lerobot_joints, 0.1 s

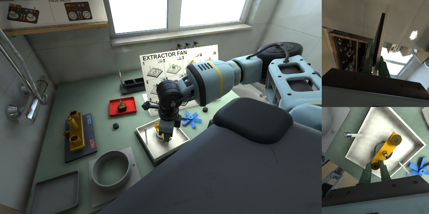R joints 102 64 -109 126 -100 75 -158, 346 -288 71, 0 0 -100, 65 -76 0, 23. L joints 45 86 -124 109 -115 -79 -110, 211 388 23, 87 -50 0, 0 1 100, 16. Torso joints 506. Base. Head -39 43. Camera 93 -52 556, 57 -46 -69, -63 -78 0
{"right_j1.pos": 102.1, "right_j2.pos": 64.0, "right_j3.pos": -109.4, "right_j4.pos": 125.8, "right_j5.pos": -99.8, "right_j6.pos": 75.2, "right_j7.pos": -157.9, "right_grip.pos": 21, "left_j1.pos": 45.3, "left_j2.pos": 85.8, "left_j3.pos": -124.0, "left_j4.pos": 109.3, "left_j5.pos": -115.2, "left_j6.pos": -79.0, "left_j7.pos": -109.7, "left_grip.pos": 14, "t1.pos": 505.9, "forward.pos": 0.0, "left.pos": 0.0, "turn_left.pos": 0.0, "pan.pos": -38.9, "tilt.pos": 43.4}

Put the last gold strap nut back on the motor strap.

{"right_j1.pos": 101.8, "right_j2.pos": 63.9, "right_j3.pos": -109.5, "right_j4.pos": 125.7, "right_j5.pos": -100.2, "right_j6.pos": 74.9, "right_j7.pos": -157.8, "right_grip.pos": 0, "left_j1.pos": 45.2, "left_j2.pos": 85.7, "left_j3.pos": -124.0, "left_j4.pos": 109.2, "left_j5.pos": -115.3, "left_j6.pos": -79.3, "left_j7.pos": -109.8, "left_grip.pos": 0, "t1.pos": 505.8, "forward.pos": -0.1, "left.pos": 0.1, "turn_left.pos": 0.0, "pan.pos": -38.8, "tilt.pos": 43.3}
